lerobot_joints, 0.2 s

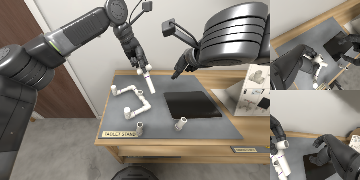R joints 144 45 -104 126 76 -90 113, 480 -169 202, 30 12 -95, 83 -53 19, 39, tips 15 20 124, 23 74 125, 7 74 125, -10 40 66, -21 39 60. L joints 114 16 -79 69 113 -87 58, 509 -45 192, -61 -35 -71, -79 27 55, 17, tips 15 -30 124, 24 -61 125, 6 -63 126, -10 -43 56, -22 -42 51. Torso joints 177. Base. Head 0 35. Camera 169 -1 410, 71 0 -71, 0 -100 0
{"right_j1.pos": 144.4, "right_j2.pos": 44.7, "right_j3.pos": -104.2, "right_j4.pos": 125.9, "right_j5.pos": 75.5, "right_j6.pos": -90.4, "right_j7.pos": 113.5, "right_grip.pos": 41, "right_thumb_x.pos": 15.0, "right_thumb_y.pos": 19.7, "right_thumb_z.pos": 124.0, "right_index_x.pos": 23.5, "right_index_y.pos": 74.0, "right_index_z.pos": 125.3, "right_middle_x.pos": 6.6, "right_middle_y.pos": 73.9, "right_middle_z.pos": 124.9, "right_ring_x.pos": -9.8, "right_ring_y.pos": 40.0, "right_ring_z.pos": 66.2, "right_little_x.pos": -21.0, "right_little_y.pos": 39.2, "right_little_z.pos": 59.8, "left_j1.pos": 114.4, "left_j2.pos": 15.7, "left_j3.pos": -78.8, "left_j4.pos": 69.4, "left_j5.pos": 113.2, "left_j6.pos": -86.9, "left_j7.pos": 58.2, "left_grip.pos": 18, "left_thumb_x.pos": 14.9, "left_thumb_y.pos": -29.7, "left_thumb_z.pos": 123.9, "left_index_x.pos": 24.0, "left_index_y.pos": -61.5, "left_index_z.pos": 124.9, "left_middle_x.pos": 6.3, "left_middle_y.pos": -62.8, "left_middle_z.pos": 125.6, "left_ring_x.pos": -10.0, "left_ring_y.pos": -43.2, "left_ring_z.pos": 55.7, "left_little_x.pos": -21.8, "left_little_y.pos": -41.6, "left_little_z.pos": 50.6, "t1.pos": 176.6, "forward.pos": 0.0, "left.pos": 0.0, "turn_left.pos": 0.0, "pan.pos": 0.0, "tilt.pos": 34.9}

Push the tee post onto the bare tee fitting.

{"right_j1.pos": 144.4, "right_j2.pos": 44.7, "right_j3.pos": -104.2, "right_j4.pos": 125.9, "right_j5.pos": 75.5, "right_j6.pos": -90.4, "right_j7.pos": 113.5, "right_grip.pos": 41, "right_thumb_x.pos": 15.2, "right_thumb_y.pos": 19.8, "right_thumb_z.pos": 124.0, "right_index_x.pos": 23.5, "right_index_y.pos": 74.0, "right_index_z.pos": 125.3, "right_middle_x.pos": 6.6, "right_middle_y.pos": 74.1, "right_middle_z.pos": 124.8, "right_ring_x.pos": -9.9, "right_ring_y.pos": 40.6, "right_ring_z.pos": 65.7, "right_little_x.pos": -20.7, "right_little_y.pos": 39.2, "right_little_z.pos": 59.9, "left_j1.pos": 115.0, "left_j2.pos": 15.9, "left_j3.pos": -77.9, "left_j4.pos": 71.4, "left_j5.pos": 110.1, "left_j6.pos": -85.9, "left_j7.pos": 50.5, "left_grip.pos": 2, "left_thumb_x.pos": 16.4, "left_thumb_y.pos": -50.1, "left_thumb_z.pos": 116.9, "left_index_x.pos": 22.4, "left_index_y.pos": -51.9, "left_index_z.pos": 121.4, "left_middle_x.pos": 5.8, "left_middle_y.pos": -50.1, "left_middle_z.pos": 120.0, "left_ring_x.pos": -10.4, "left_ring_y.pos": -42.8, "left_ring_z.pos": 55.7, "left_little_x.pos": -21.4, "left_little_y.pos": -41.4, "left_little_z.pos": 50.9, "t1.pos": 176.6, "forward.pos": 0.0, "left.pos": 0.0, "turn_left.pos": 0.0, "pan.pos": -0.1, "tilt.pos": 35.0}
